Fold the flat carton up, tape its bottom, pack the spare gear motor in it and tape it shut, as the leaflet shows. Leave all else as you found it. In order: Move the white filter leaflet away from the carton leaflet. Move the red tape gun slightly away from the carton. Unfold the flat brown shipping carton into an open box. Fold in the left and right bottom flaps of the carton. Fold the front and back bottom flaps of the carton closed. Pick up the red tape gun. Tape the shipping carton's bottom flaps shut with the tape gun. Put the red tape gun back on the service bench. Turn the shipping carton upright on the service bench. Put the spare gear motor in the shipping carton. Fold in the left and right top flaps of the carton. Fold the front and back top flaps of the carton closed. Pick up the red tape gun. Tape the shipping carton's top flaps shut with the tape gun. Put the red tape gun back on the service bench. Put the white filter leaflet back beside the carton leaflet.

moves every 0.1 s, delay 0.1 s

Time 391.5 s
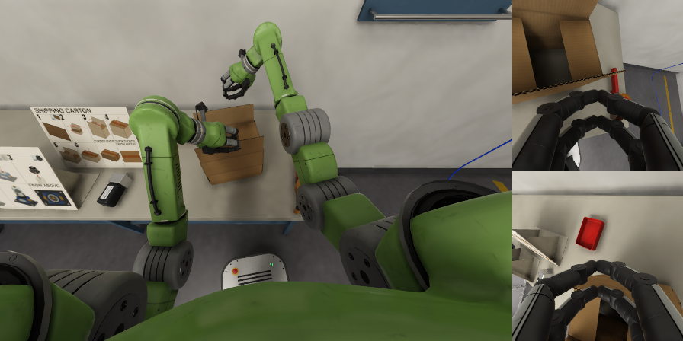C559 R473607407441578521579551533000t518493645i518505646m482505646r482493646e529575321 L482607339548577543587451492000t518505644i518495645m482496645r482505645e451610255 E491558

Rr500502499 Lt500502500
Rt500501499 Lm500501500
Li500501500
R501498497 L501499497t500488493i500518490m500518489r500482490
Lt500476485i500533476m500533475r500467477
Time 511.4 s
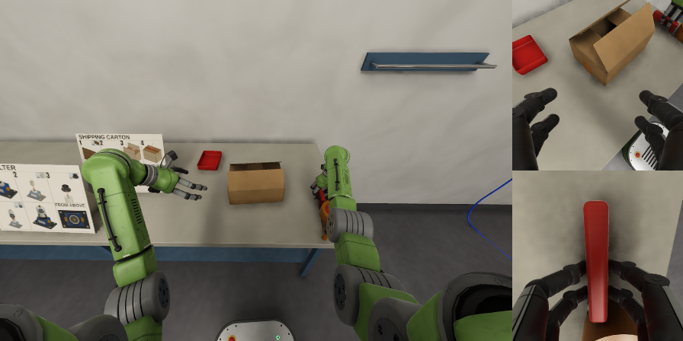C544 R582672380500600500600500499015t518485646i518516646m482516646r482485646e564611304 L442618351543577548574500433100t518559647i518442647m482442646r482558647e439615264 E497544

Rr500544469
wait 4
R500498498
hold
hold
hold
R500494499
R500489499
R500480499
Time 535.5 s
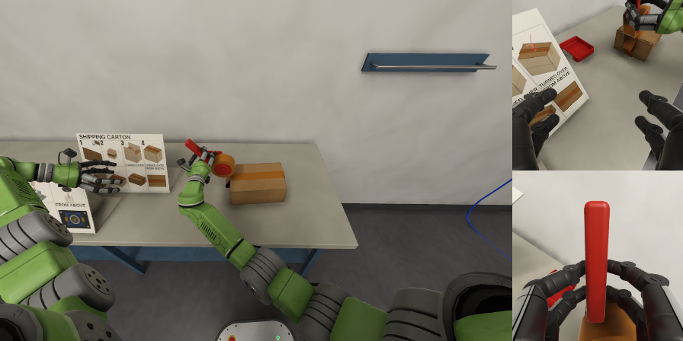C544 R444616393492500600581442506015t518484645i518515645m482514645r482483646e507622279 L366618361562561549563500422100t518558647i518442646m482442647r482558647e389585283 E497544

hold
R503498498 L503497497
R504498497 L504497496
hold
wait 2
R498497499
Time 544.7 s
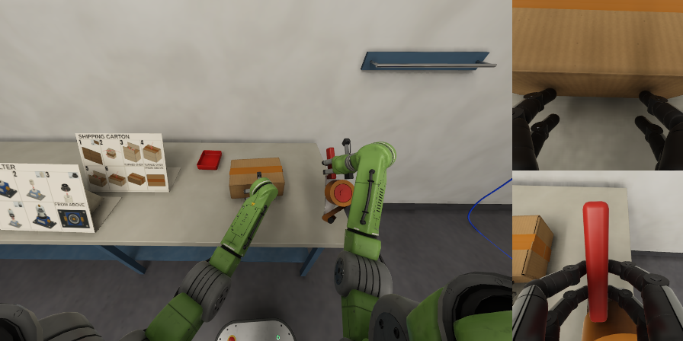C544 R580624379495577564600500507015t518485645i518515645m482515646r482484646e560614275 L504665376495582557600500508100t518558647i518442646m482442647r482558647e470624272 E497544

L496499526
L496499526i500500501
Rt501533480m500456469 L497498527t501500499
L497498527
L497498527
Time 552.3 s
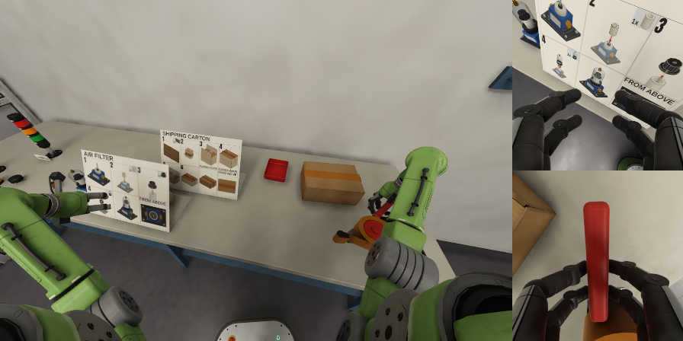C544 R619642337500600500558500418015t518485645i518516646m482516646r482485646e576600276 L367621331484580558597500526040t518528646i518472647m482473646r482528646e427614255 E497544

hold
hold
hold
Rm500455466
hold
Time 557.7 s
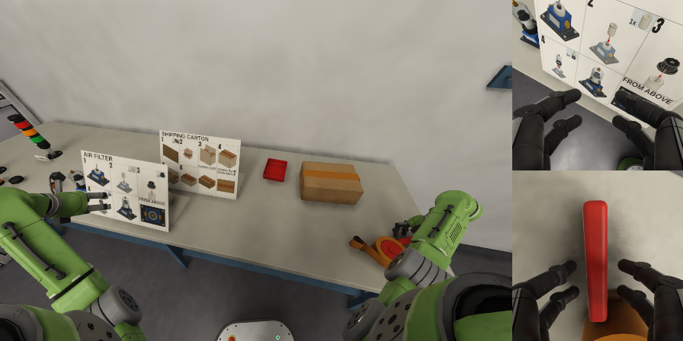C544 R652672322500600500517500401049t519467647i518533646m482532646r482468646e591610274 L366621332484580558597500526040t518528646i518472647m482473646r482528646e426614256 E497544

R500487499
R499476499
R499467499
R497463501500499501500
R494463503501497501500t500502500i500498500m500498500r500502500
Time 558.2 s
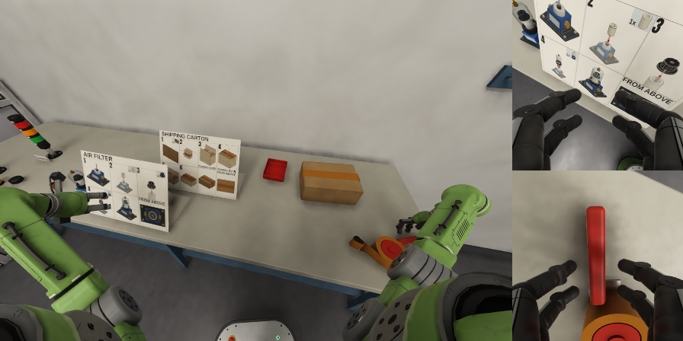C544 R652663322501600501517500401049t519467647i518533646m482532646r482468646e591606274 L366621332484580558597500526040t518528646i518472647m482473646r482528646e426614256 E497544

R485466509503492502500t500505499i500492499m500492499r500508499
R475471516505487503500t500502500i500498500m500498500r500502500
R466476522506482503500t500506499i500491499m500491499r500508499
R460478525508478504500t500499501i500502501m500502501r500497501e485496502
R456479526509477504500e485498502
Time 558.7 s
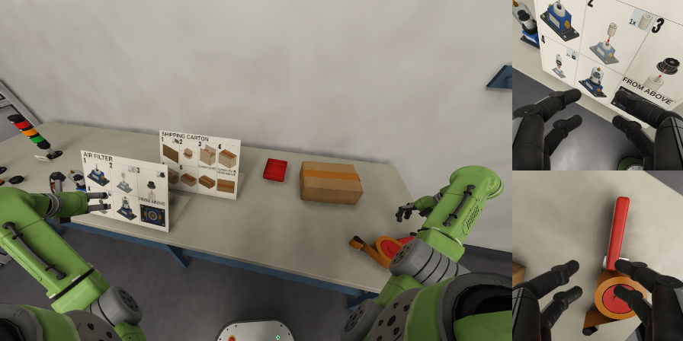C544 R643647328497600507533507406040t519471646i518528646m482527646r482472646e587599275 L366621332484580558597500526040t518528646i518472647m482473646r482528646e426614256 E497544

R455479526509477504500r500496501
R455479525509477504500i500502500
R455479524509476504500
R454479523509476504500e489499505 Le500499500
R454479522509477504500e490500505
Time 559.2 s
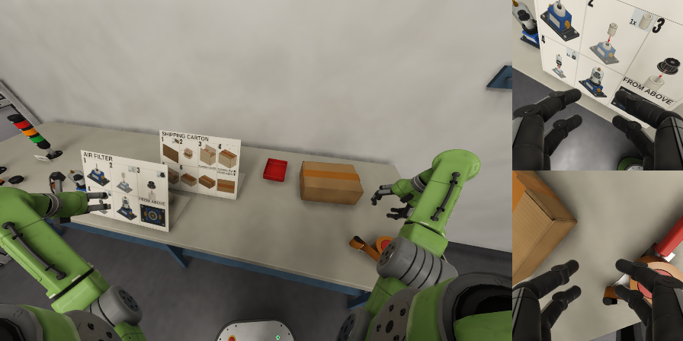C544 R618635343486597520570524432044t519470647i518530647m482530647r482470647e578597275 L366621332484580558597500526040t518528646i518472647m482473646r482528646e426614256 E497544

R454479520509477504500e490498504
R454478518509477504500e490499506 Le500498500
R453478517509477503500e491499506
R454479516509477503500e491497506
R453478515510477503500e491498508 Le500499500
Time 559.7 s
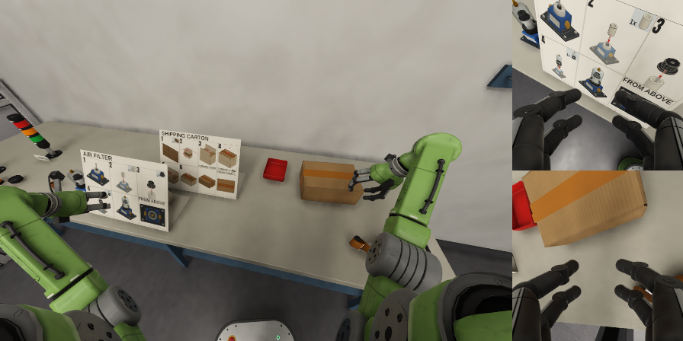C544 R594623354472592526589535470044t519470647i518530647m482530647r482470647e572595278 L366620332484580558597500526040t518528646i518472647m482473646r482528646e426613256 E497544

R453478514510477504500e492498508
R453478513510477504500e491497509
R453477512510477503500e491495509
R453478510511477503500
R454477508511477503500
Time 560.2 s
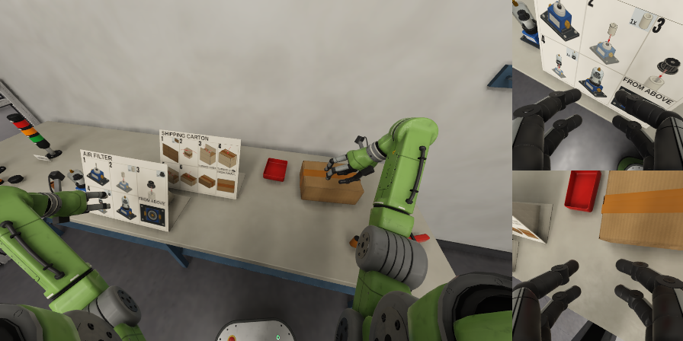C544 R572613360458587527591541509044t519470647i518530647m482530647r482470647e568594281 L366620331484580558597500526040t518528646i518472647m482473646r482528646e426613256 E497544

R454478507511478504500
R454477506511478504500
R455478505511478504500
R455478504511478504500
R457478503511479504500
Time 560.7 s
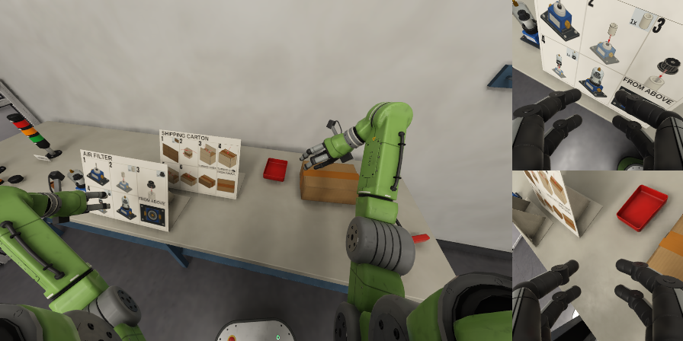C544 R548602364444579523576539551044t519470647i518530647m482530647r482470647e563590286 L366620331484580558597500526040t518528646i518472647m482473646r482528646e426613256 E497544

R460479502510480503500
R470484501508485502500
R480489500506490502500
R491495499503495502500
hold
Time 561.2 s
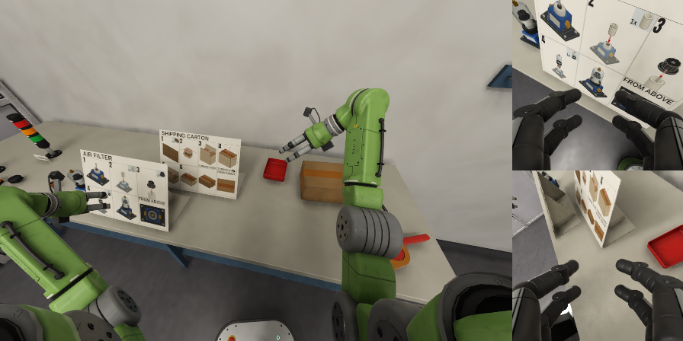C544 R529593366435574516555532577044t519470647i518530647m482530647r482470647e559587290 L366620331484580558597500526040t518528646i518472647m482473646r482528646e427613255 E497544

hold
hold
hold
R500499499
B501502500
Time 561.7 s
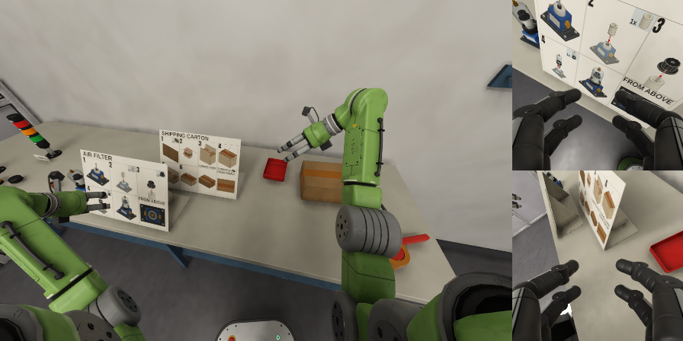C544 R529593366434573516554532578044t519470647i518530647m482530647r482470647e559587290 L366620331484580558597500526040t518528646i518472647m482473646r482528646e427613255 E497544

B502508500
B504516500
B506525500
B509534500
B511542500
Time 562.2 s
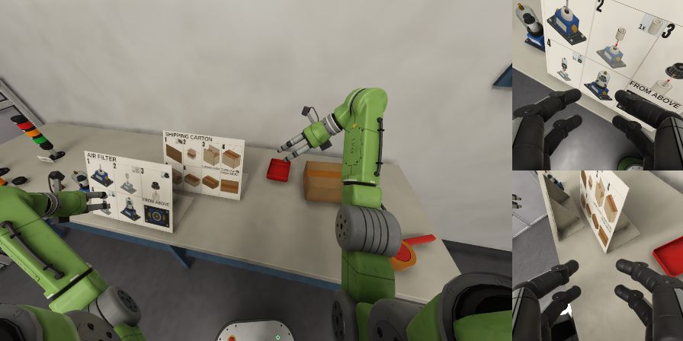C544 R528592366433573516554532578044t519470647i518530647m482530647r482470647e558587291 L365619332484580558597500526040t518528646i518472647m482473646r482528646e426613255 E497544

B512549500
B513555500
B515559500
B516562500
B516564500
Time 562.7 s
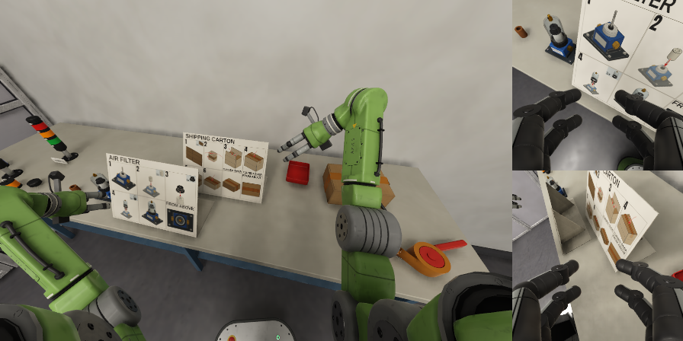C544 R528592366433573516554532578044t519470647i518530647m482530647r482470647e561587290 L366620331484580558597500526040t518528646i518472647m482473646r482528646e429613255 E497544

B516566500
B516566501
B516564501
B516562500
B515558500
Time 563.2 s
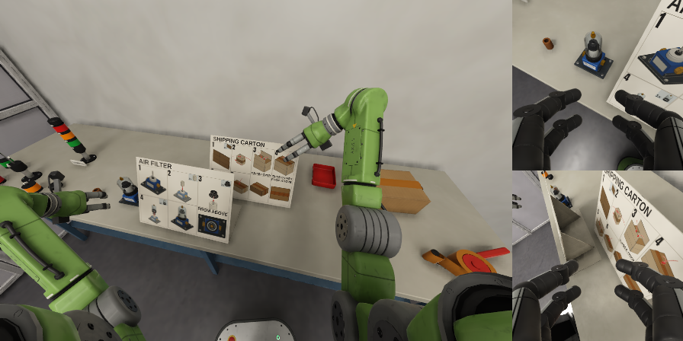C544 R529592366434573516554532578044t519470647i518530647m482530647r482470647e562587290 L366620331485580558597500526040t518528646i518472647m482473646r482528646e430613255 E497544

B513553500
B511546500
B510540500
B508532500
B506523500
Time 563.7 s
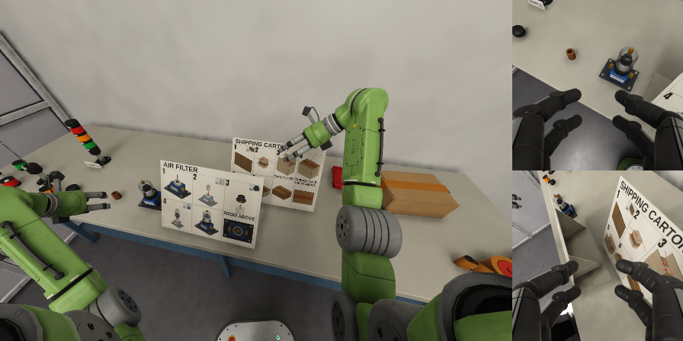C544 R529592365434573516554532578044t519470647i518530647m482530647r482470647e560587290 L367620331485580558597500526040t518528646i518472647m482473646r482528646e428613255 E497544

B504514500
hold
hold
hold
hold
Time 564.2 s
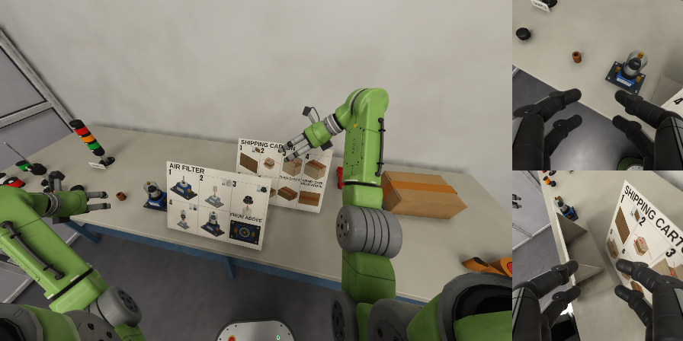C544 R529592366433573516554532578044t519470647i518530647m482530647r482470647e559587290 L366620331484580558597500526040t518528646i518472647m482473646r482528646e426613255 E497544

hold
hold
hold
hold
hold
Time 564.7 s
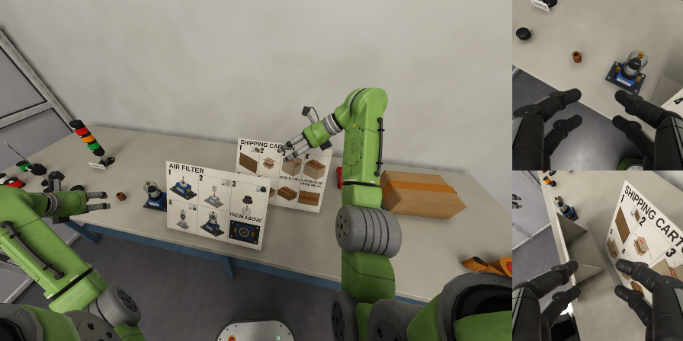C544 R529592366434573516554532578044t519470647i518530647m482530647r482470647e559587290 L366620331485580558597500526040t518528646i518472647m482473646r482528646e427613255 E497544

hold
hold
hold
hold
hold
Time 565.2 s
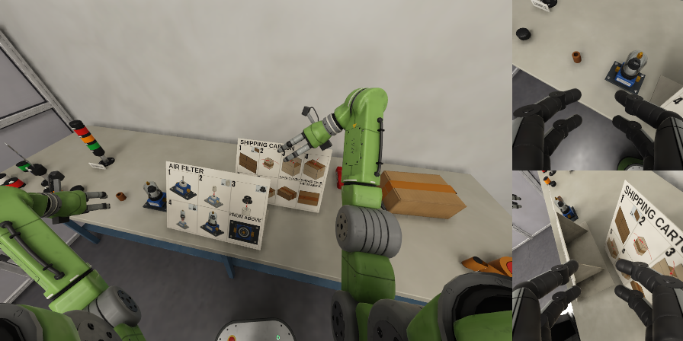C544 R529592366434573516554532578044t519470647i518530647m482530647r482470647e559587291 L366620331484580558597500526040t518528646i518472647m482473646r482528646e426613255 E497544

hold
R492500499499498501500 Le503495499
R482501499499497502500
R467503499498494503500
R454506499496492504500
R446505499495490505500
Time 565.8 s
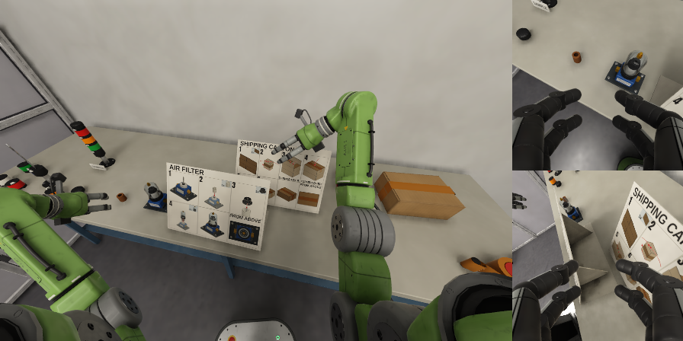C544 R521595366431572512549534580044t519470647i518530647m482530647r482470647e556588292 L366622331484580558597500526040t518528646i518472647m482473646r482528646e427613255 E497544

R444506499496490505500
R443506499496490505500e478503517 Le500499501
R444506499496490505500e477503519 Le500498500
R448506499496490506500e478501517
R452510499496492505500e479502515 Le500498500
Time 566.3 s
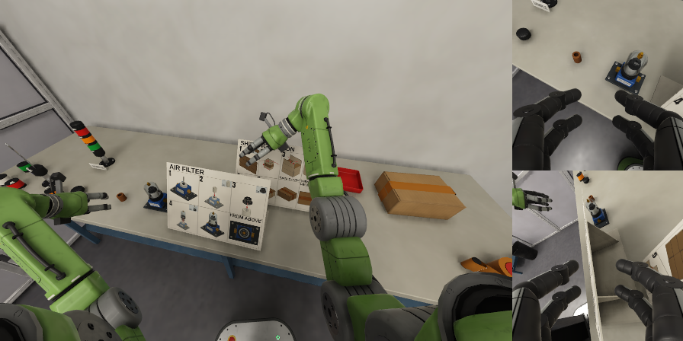C544 R492598365425566492531545584044t519470647i518530647m482530647r482470647e545588300 L366621331484580558597500526040t518528646i518472647m482473646r482528646e428612255 E497544

R466517499498494504500
R480524498499497503500
R493522498
R499516498
R502508499
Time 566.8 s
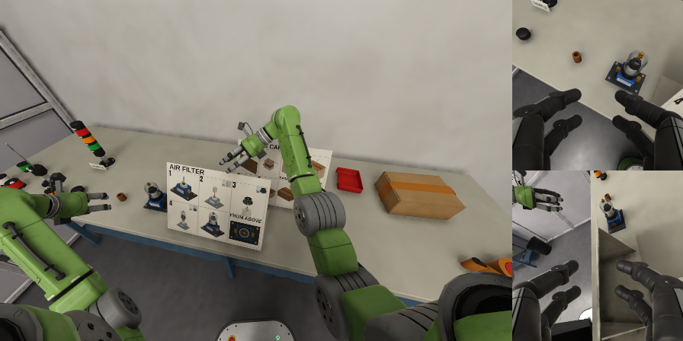C544 R476607365423561482520550584044t519470647i518530647m482530647r482470647e539592303 L366622331484580558597500526040t518528646i518472647m482473646r482528646e428612254 E497544

R502503499500500500500
hold
hold
R501499499
hold
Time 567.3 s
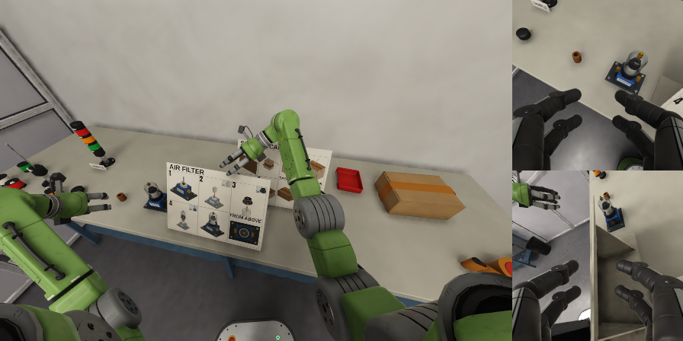C544 R476609365423561482520550584044t519470647i518530647m482530647r482470647e539593303 L366621331484580558597500526040t518528646i518472647m482473646r482528646e428612254 E497544

R502499499 L502499499
R504499499 L503499499
L503499499
R502499499
hold
hold
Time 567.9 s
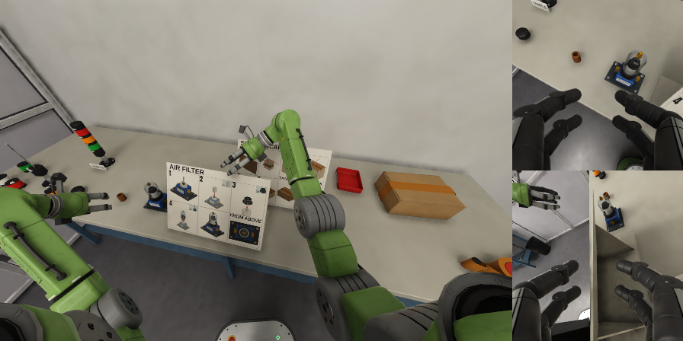C544 R477609365423561482520550584044t519470647i518530647m482530647r482470647e539593303 L367622331484580558597500526040t518528646i518472647m482473646r482528646e428612254 E497544

R497502498
R493506497t500504500i500497500m500496500r500503500
R487511495t500505499i500494499m500493499r500506499
R484513494t500516495i500478493m500477493r500523493
R482515494t500502500i500498500m500498500r500502500
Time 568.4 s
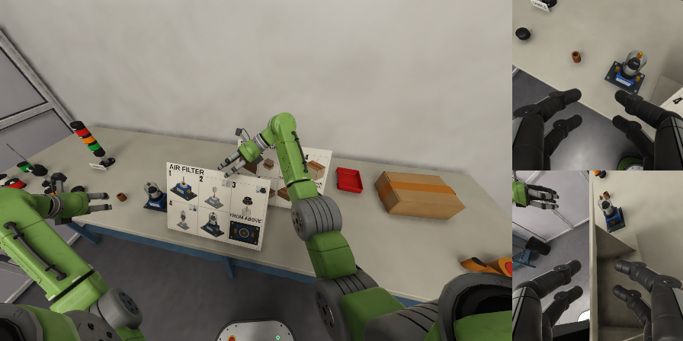C544 R473612364423561482520550584036t519474646i518526646m482525646r482474646e537595303 L367622331484580558597500526040t518528646i518472647m482473646r482528646e428612254 E497544

R482514494t500497501m500505501
R484513495r500490503
R486512495t500502501i500499501m500499501r500501501
R490509496i500496500r500505500
R493505497t500505500i500495500
